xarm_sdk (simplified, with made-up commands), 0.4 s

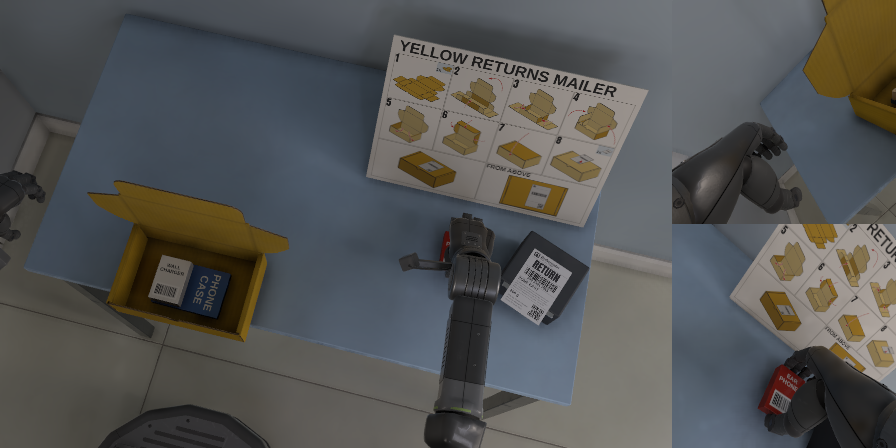R 609 -454 809, -1 1 -100, 100 4 -1, 65, tips 16 8 125, 21 88 125, 4 88 125, -13 88 122, -27 84 109. L 469 283 896, 7 1 -100, -98 19 -7, 57, tips 15 -11 124, 21 -83 125, 4 -83 125, -12 -83 121, -27 -85 109. Base. Camera 189 -330 2082, 31 7 -95, 24 -97 1
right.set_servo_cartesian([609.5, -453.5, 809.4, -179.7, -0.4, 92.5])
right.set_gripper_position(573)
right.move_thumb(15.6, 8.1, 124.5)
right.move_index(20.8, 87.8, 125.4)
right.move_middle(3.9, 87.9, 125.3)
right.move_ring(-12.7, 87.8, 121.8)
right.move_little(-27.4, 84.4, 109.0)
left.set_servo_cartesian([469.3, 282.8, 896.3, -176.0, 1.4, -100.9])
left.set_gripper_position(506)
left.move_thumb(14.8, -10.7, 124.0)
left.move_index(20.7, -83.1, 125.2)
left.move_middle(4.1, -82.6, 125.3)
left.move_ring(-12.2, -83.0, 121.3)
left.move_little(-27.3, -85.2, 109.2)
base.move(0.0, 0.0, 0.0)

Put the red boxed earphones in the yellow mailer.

right.set_servo_cartesian([589.9, -437.0, 885.4, -179.7, -0.5, 92.6])
right.set_gripper_position(441)
right.move_thumb(15.3, 22.4, 123.4)
right.move_index(20.8, 79.9, 125.4)
right.move_middle(4.0, 83.4, 125.1)
right.move_ring(-12.6, 85.1, 121.7)
right.move_little(-27.6, 84.4, 109.0)
left.set_servo_cartesian([469.2, 282.8, 896.5, -175.9, 1.3, -100.9])
left.set_gripper_position(511)
left.move_thumb(14.8, -11.3, 124.1)
left.move_index(21.4, -83.8, 124.9)
left.move_middle(4.2, -82.3, 125.3)
left.move_ring(-12.2, -83.1, 121.3)
left.move_little(-27.2, -84.4, 109.2)
